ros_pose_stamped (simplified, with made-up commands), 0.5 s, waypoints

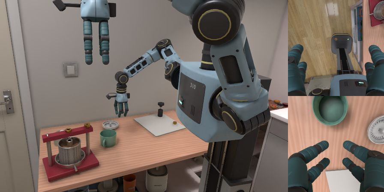R 303 -483 981, 1 0 -100, 22 -98 0, 24, tips 19 -20 131, 19 20 131, -19 20 131, -19 -20 131. L 456 123 1414, 0 0 -100, 0 -100 0, 112, tips 19 66 131, 19 -66 131, -19 -66 131, -19 66 131. Base. Camera 472 666 1490, -25 -91 -32, -97 24 5
right_pose: {position: {x: 0.3026, y: -0.4826, z: 0.9809}, orientation: {x: -0.994, y: -0.109, z: -0.003, w: 0.002}}
right_gripper: {position: 0.0244}
right_thumb: {thumb_x: 0.0187, thumb_y: -0.0203, thumb_z: 0.1313}
right_index: {index_x: 0.0186, index_y: 0.0203, index_z: 0.1311}
right_middle: {middle_x: -0.0186, middle_y: 0.0202, middle_z: 0.1309}
right_ring: {ring_x: -0.0186, ring_y: -0.0202, ring_z: 0.1311}
left_pose: {position: {x: 0.4564, y: 0.1231, z: 1.4145}, orientation: {x: -1.000, y: -0.001, z: 0.001, w: 0.000}}
left_gripper: {position: 0.1117}
left_thumb: {thumb_x: 0.0186, thumb_y: 0.0661, thumb_z: 0.1310}
left_index: {index_x: 0.0186, index_y: -0.0661, index_z: 0.1310}
left_middle: {middle_x: -0.0186, middle_y: -0.0661, middle_z: 0.1310}
left_ring: {ring_x: -0.0186, ring_y: 0.0661, ring_z: 0.1310}
base: {forward: 0.0000, left: 0.0000, turn_left: 0.000}

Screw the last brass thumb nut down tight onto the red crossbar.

right_pose: {position: {x: 0.1145, y: -0.5828, z: 0.9248}, orientation: {x: -0.968, y: -0.253, z: 0.002, w: -0.002}}
right_gripper: {position: 0.0245}
right_index: {index_x: 0.0186, index_y: 0.0207, index_z: 0.1310}
right_middle: {middle_x: -0.0186, middle_y: 0.0204, middle_z: 0.1306}
right_ring: {ring_x: -0.0186, ring_y: -0.0201, ring_z: 0.1312}
left_pose: {position: {x: 0.4562, y: 0.1223, z: 1.4146}, orientation: {x: -1.000, y: 0.000, z: 0.000, w: 0.000}}
base: {forward: 0.0000, left: -0.0001, turn_left: 0.000}
